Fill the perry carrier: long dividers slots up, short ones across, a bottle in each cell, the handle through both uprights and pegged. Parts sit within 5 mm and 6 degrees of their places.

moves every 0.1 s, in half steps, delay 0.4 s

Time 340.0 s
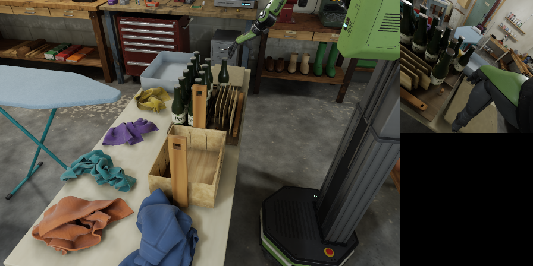C539 R555643594500600500401500514096t515488623i521606624m504606625r487607622e620534602

hold
Rm500498500
Ri498500500m500481499r500489501
Ri496500500m500456485r500458494
Ri495500500m502445462r502437467
Rm502460456r503450448
Ri498500500r502479458
Rr501496480
Rm500499494r500499493
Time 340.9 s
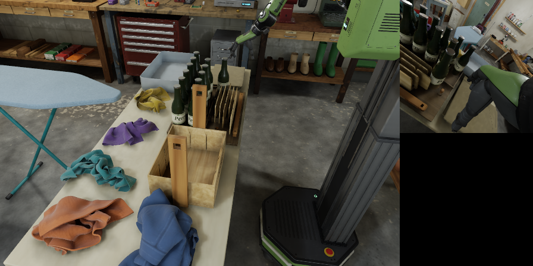C539 R555643594500600500401500514086t515488623i518605624m504572617r487576620e620534602

Rt500501500i500499500m500500495r500500495
R501500511t500509501i500491501r500501496
R503502530499500501500t500513501i500489501
R506504551497502503500t500515501i500485501
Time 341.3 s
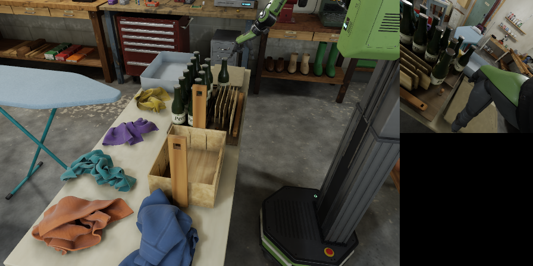C539 R555643594500600500401500514072t515488623i515605624m506543579r490540571e620534602

R511504569497502503500t500513500i500486500
R514502583496500504500t500513500i500487500
R519500592496500504500t500514500i500488500
R524496596497500506500t500512500i500488500
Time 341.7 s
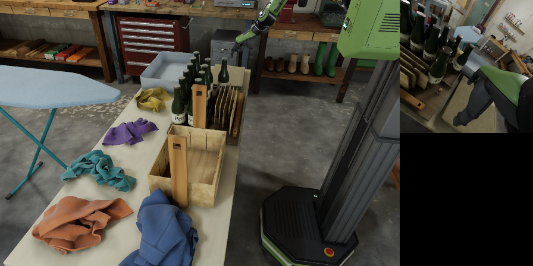C539 R556643598499600499401499514056t515498624i516595625m506544574r490540566e621535603

R529492596500500506500t500510500i500488500
R533488594502500507500t500509500i500488500
R536484591502500507500t500509500i500489500
R539482589503500505500t500510500i500489500
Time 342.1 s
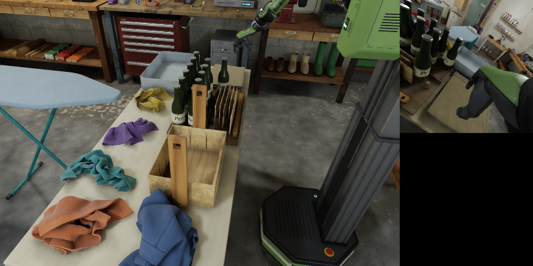C539 R559643616496600496401497515031t515515624i516578625m506544574r490540566e630541606

R543480587505500507500t500511500i500495500
R546478584505502507500t500502500
R550474582505502507500t501510497i502488496m500500499r500500499
R551472581507502507500t500503500i500498500m501500500r500499500
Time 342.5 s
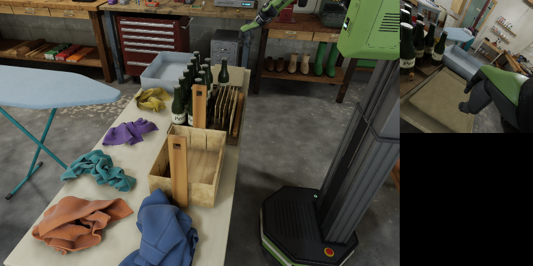C539 R565640636491600497401492515012t515526625i516564626m506543574r490540566e639546608

R554470578509504508500t500510497i501492497m500500499r500500499
R556468575510504507500t502519493i503484493m500500497r500500497
R558464570510506507500t500501500i500499500m500500501r500501500
R560462568512506508500t500499501i500501501m500500497r500500497
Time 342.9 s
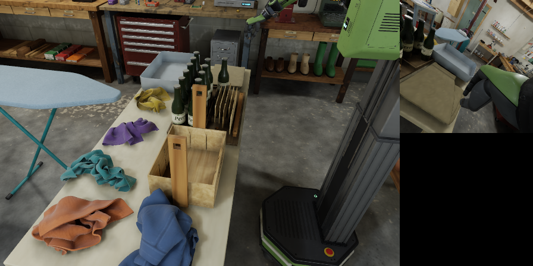C539 R575635654486599500402486515000t516536623i517554624m506543574r490540566e645551608

R562462566513508509500t500497501i500504501m500500502r500500502
R560464559513508506500t500497501i499505501
R552468550512508505500
R540474536509508505500
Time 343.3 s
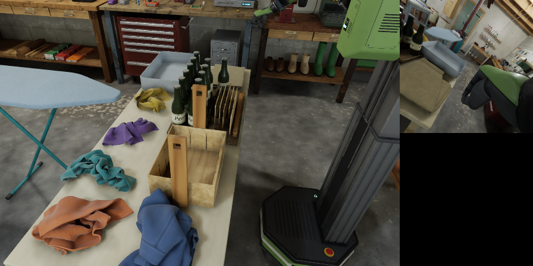C539 R586628670481598508404480517000t515540623i517552624m506543573r490540564e649555608

R528482525507506504500
R516490515
hold
R500498500
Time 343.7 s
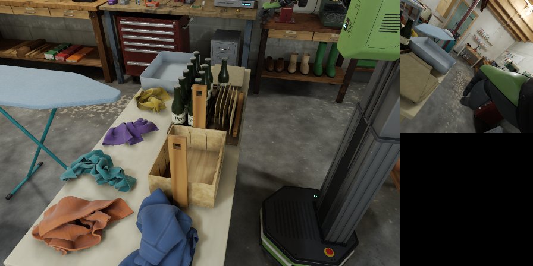C539 R598621683476596517406473520000t515537624i516557625m506544574r490540566e652558607

hold
hold
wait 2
B500500504
B500500511
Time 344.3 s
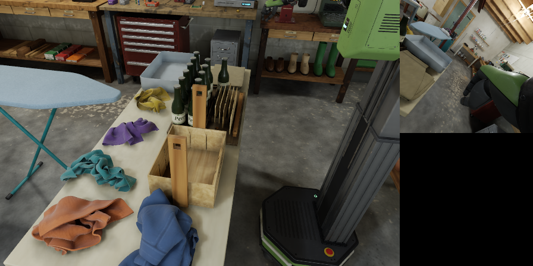C539 R601619686475595520407471521000t515537624i516557625m506544574r490540566e652559607

B500500519
B500500527
R496500499 B500500534
B500500540
B500500546
R499500499 B500500553
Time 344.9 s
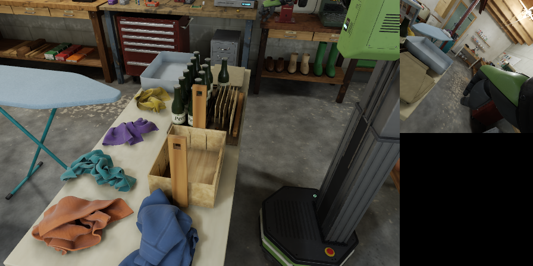C539 R595619684475595519406471519000t515537624i516557625m506544574r490540566e649559607

R497500497 B500500559
B500500565
B500500569
B500500574
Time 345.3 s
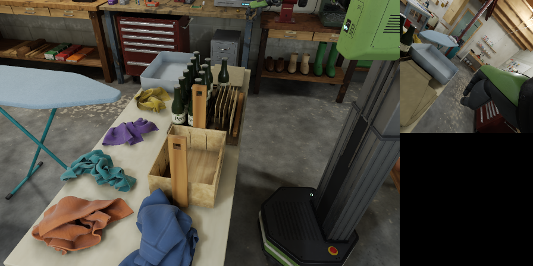C539 R572619676473595516405471508000t515537624i516557625m506544574r490540566e635559606

R500498497 B500500577
B500500580
B500500583
B500500585
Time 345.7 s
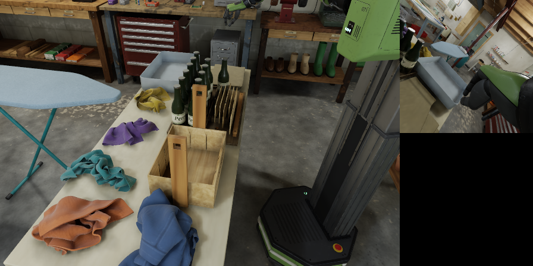C539 R537619657471595511405471490000t515537624i516557625m506544574r490540566e611559599

B500500587
B500500587
B500500588
B500500586
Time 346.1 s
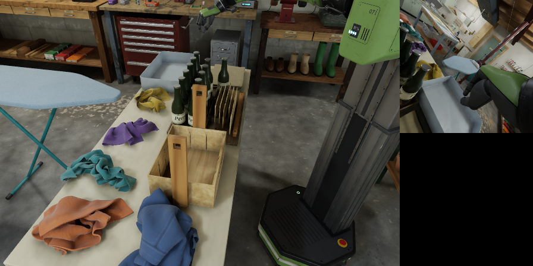C539 R499619624469595503409472469000t515537624i516557625m506544574r490540566e585559586

B500500586
B500500584
B500500582
B500500578
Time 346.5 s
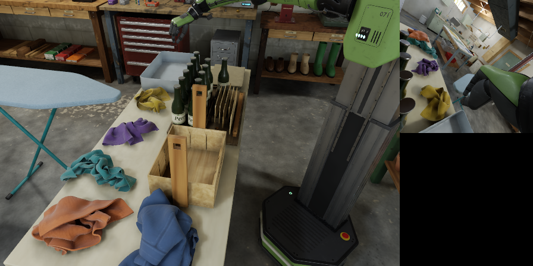C539 R467619580469595495420472447000t515537624i516557625m506544574r490540566e560559565

B500500574
B500500569
B500500564
B500500559
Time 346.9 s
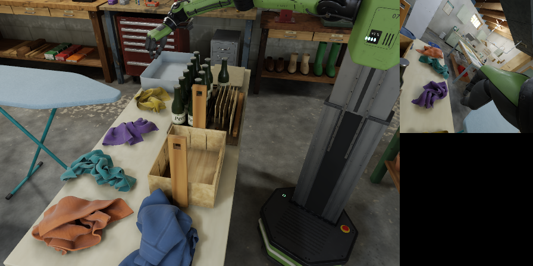C539 R448619531471595488436472429000t515537624i516557625m506544574r490540566e542559539

B500500554
R500500503 B500500547
B500500540
B500500533
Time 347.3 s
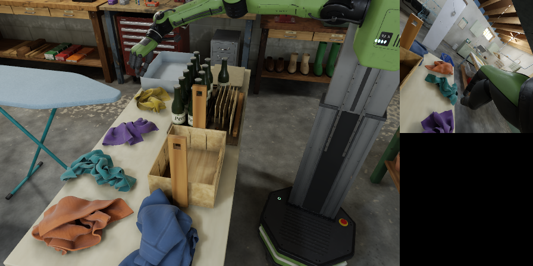C539 R441619487474595483452472417000t515537624i516557625m506544574r490540566e532559514

R500498503 B500500527
B500500519
B500500512
R500500503
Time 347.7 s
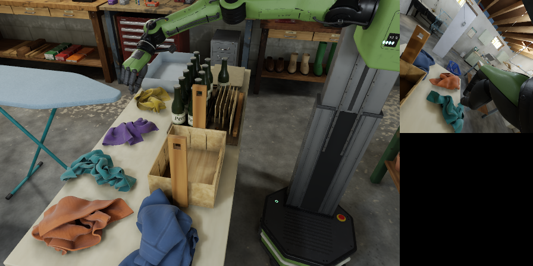C539 R442619457477595479464472411000t515537624i516557625m506544574r490540566e528559496

B504500501
B511500499
B519500499
B526500499
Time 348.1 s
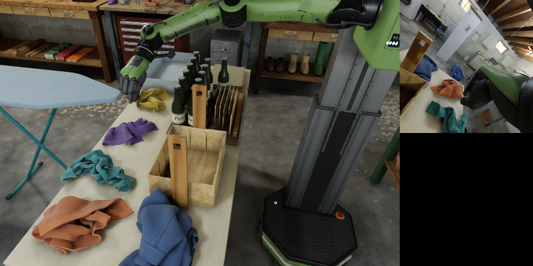C539 R444619444478595478469472409000t515537624i516557625m506544574r490540566e527559488

B533500500
B540500500
B546500500
B552500500
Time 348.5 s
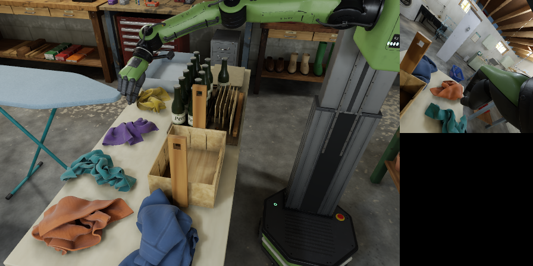C539 R443619441478595477469471409000t515537624i516557625m506544574r490540566e526559484

B557500500
R500500497 B562500500
B565500500
B569500500
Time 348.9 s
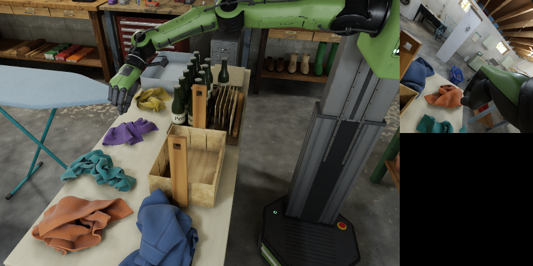C539 R439619425478595477469471409000t515537624i516557625m506544574r490540566e522559469

B572500500
B574500500
B574500500
B575500500
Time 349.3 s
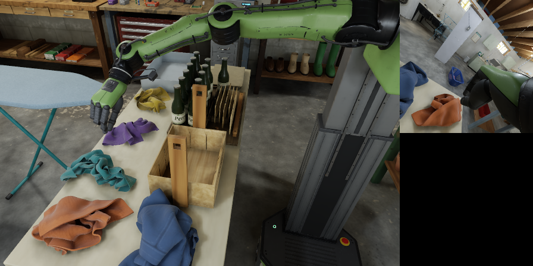C539 R433619400478595478469471409000t515537624i516557625m506544574r490540566e516559444

B575500500
B574500499
B571500499
B569500500
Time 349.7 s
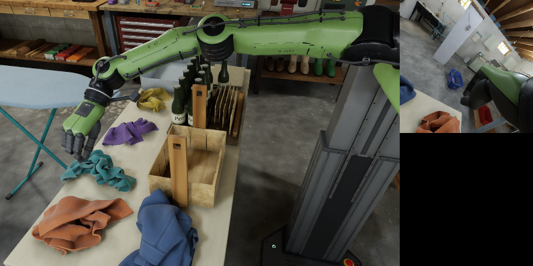C539 R425619370478595478469471409000t515537624i516557625m506544574r490540566e508559414

B565500500
B561500500
B557500500
B551500500
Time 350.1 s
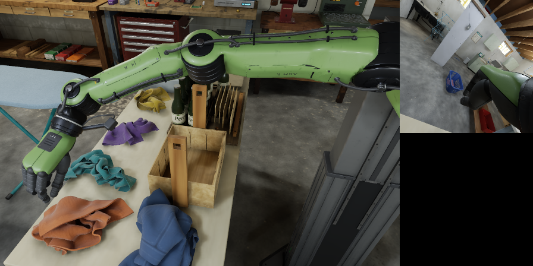C539 R418619341478595478469472409000t515537624i516557625m506544574r490540566e501559384

B545500500
B539500500
B532500500
B525500500
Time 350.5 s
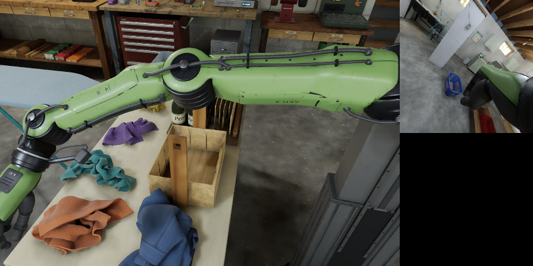C539 R411619315478595478469472409000t515537624i516557625m506544574r490540566e495559359

B518500500
B510500500
B503500499
B500500494
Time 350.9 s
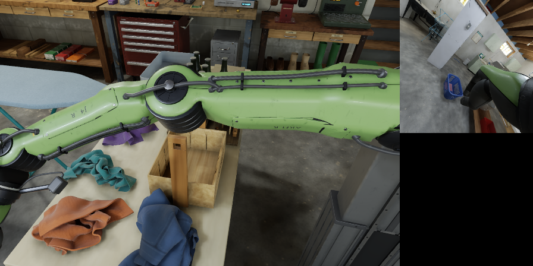C539 R407619299478595478469472409000t515537624i516557625m506544574r490540566e490559343

B499500485
B500500476
R499500501 B500500467
B500500459
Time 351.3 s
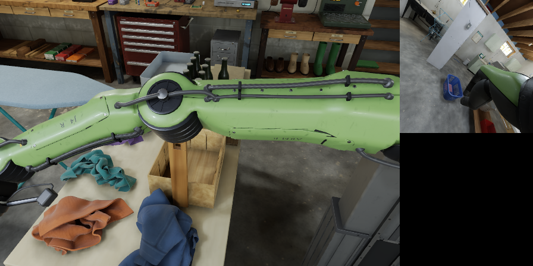C539 R406619294478595478469472409000t515537624i516557625m506544574r490540566e489559338

R500500503 B500500451
R502498504 B500500444
B500500438
R501500501500502500500 B500500432
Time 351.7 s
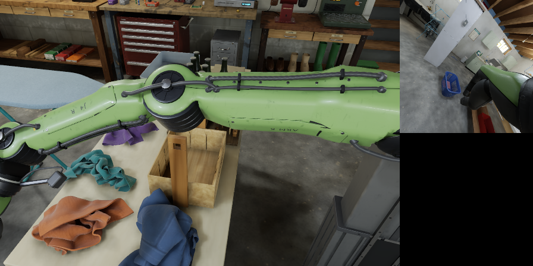C539 R404619308477595479464472411000t515537624i516557625m506544574r490540566e490559346

R501500501 B500500426
B500500423
B500500420
R501498501 B500500417
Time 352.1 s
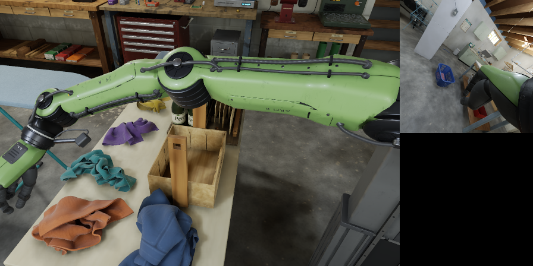C539 R404619342474595483450472418000t515537624i516557625m506544574r490540566e495559366

B500500415
B500500414
B500500414
B500500416
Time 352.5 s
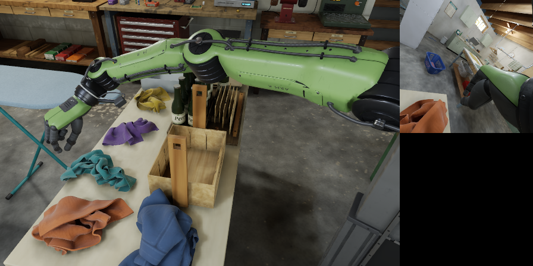C539 R412619389471595489433472432000t515537624i516557625m506544574r490540566e506559392

B500500418
B500500421
B500500425
B500500430
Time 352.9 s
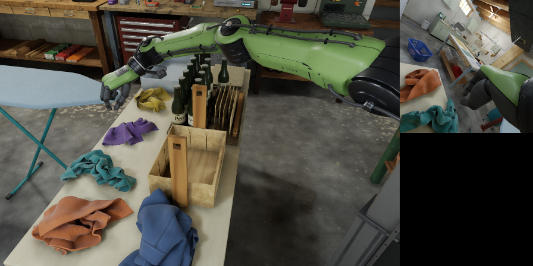C539 R434619438469595497418472451000t515537624i516557625m506544574r490540566e526559418

B500500436
R500500497 B500500443
R498500496 B500500450
B500500457
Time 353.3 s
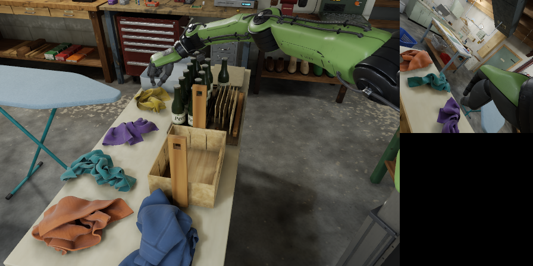C539 R464619478469595504409471471000t515537624i516557625m506544574r490540566e549559437

R497498497 B500500465
B500500474
B500500482
R496500496 B500500491
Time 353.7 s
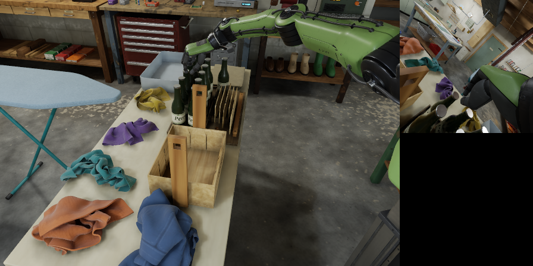C539 R492619502470595509405471487000t515537624i516557625m506544574r490540566e569559447

hold
hold
R501498499
hold
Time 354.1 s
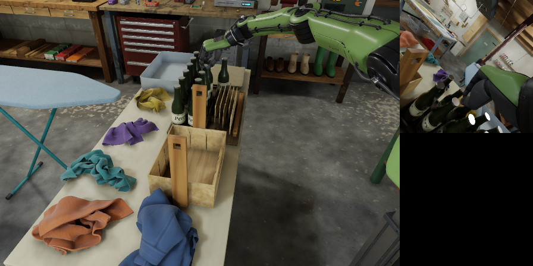C539 R507619512471595512404471495000t515537624i516557625m506544574r490540566e578559451

R501500499
R501502499500498500500
hold
hold
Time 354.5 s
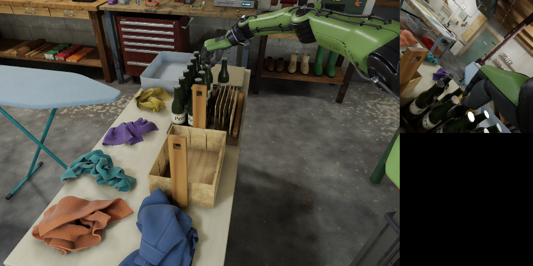C539 R507619512471595512404472495000t515537624i516557625m506544574r490540566e579559451

R513510504499502499500
R526522507498506496500
R540536512497508495500
R550542516498510493500
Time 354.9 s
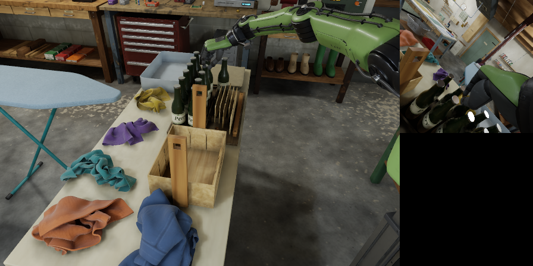C539 R508619512471595512404472495000t515537624i516557625m506544574r490540566e579559451

R560550517497512492500
R566552516497514492500
R570554517497516492500
R570552517498516490500
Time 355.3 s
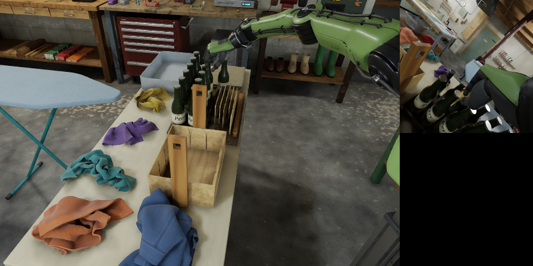C539 R512623513474596512404474498000t515537624i516557625m506544574r490540566e581560451

R563546514498514490500
R556540510498512493500
R541528508500510494500
R530520505501508496500
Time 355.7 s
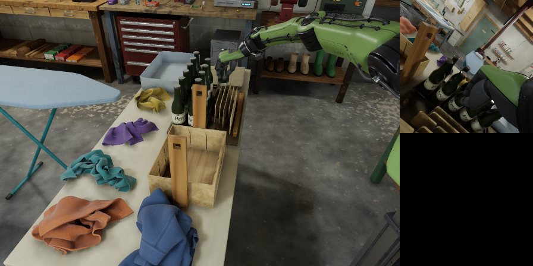C539 R526634517481597512403479508000t515537624i516557625m506544574r490540566e586566451

R517512502500504497500
R511508499
hold
hold
